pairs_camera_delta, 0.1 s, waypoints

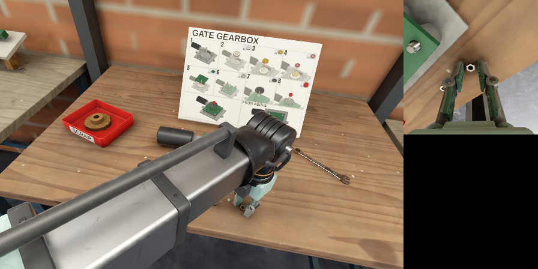R 102 171 554, -6 73 68, 64 55 -54, 24. Base. Camera 512, 6 -73 -68

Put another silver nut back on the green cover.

position x=+0 y=+1 z=+1 rotation rx=-0.1 ry=-0.2 rz=-0.3 grip=-24 | base forward=+0 left=+0 turn_left=+0.0
